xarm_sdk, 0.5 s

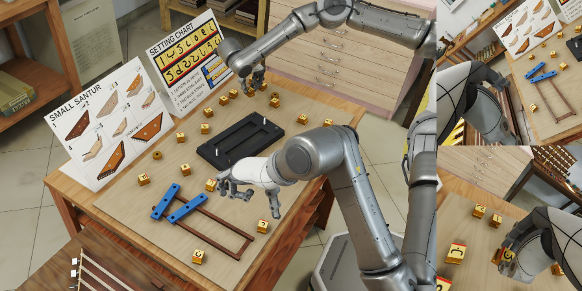R 702 -94 907, 0 0 -100, -39 -92 0, 20, tips 16 32 134, 25 69 136, 6 69 135, -11 45 63. L 380 557 1154, 0 0 -100, -100 0 0, 104, tips 9 10 133, 26 -112 135, 6 -113 135, -11 -43 72. Base. Camera 163 1063 1843, 36 -62 -70, -86 -50 0
right.set_servo_cartesian([702.4, -93.9, 906.9, -179.9, 0.0, -22.9])
right.set_gripper_position(167)
right.move_thumb(15.6, 32.2, 133.8)
right.move_index(24.9, 68.9, 135.5)
right.move_middle(6.3, 68.8, 135.0)
right.move_ring(-10.6, 44.7, 63.3)
left.set_servo_cartesian([380.5, 557.1, 1154.0, 179.9, -0.1, -90.0])
left.set_gripper_position(850)
left.move_thumb(8.8, 10.1, 133.0)
left.move_index(25.8, -112.4, 134.9)
left.move_middle(6.5, -112.6, 135.3)
left.move_ring(-10.8, -43.1, 71.9)
base.move(0.0, 0.0, 0.0)

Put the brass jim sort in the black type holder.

right.set_servo_cartesian([692.5, -43.0, 931.3, -179.6, 0.1, 18.1])
right.set_gripper_position(47)
right.move_thumb(16.6, 53.2, 126.8)
right.move_index(23.5, 57.7, 132.2)
right.move_middle(6.2, 59.3, 131.0)
right.move_ring(-11.0, 45.8, 60.3)
left.set_servo_cartesian([380.1, 557.5, 1153.8, 179.9, -0.1, -90.0])
left.move_thumb(8.8, 9.9, 133.1)
left.move_index(25.9, -112.5, 134.8)
left.move_ring(-10.8, -43.1, 71.8)
base.move(-0.1, 0.1, 0.0)
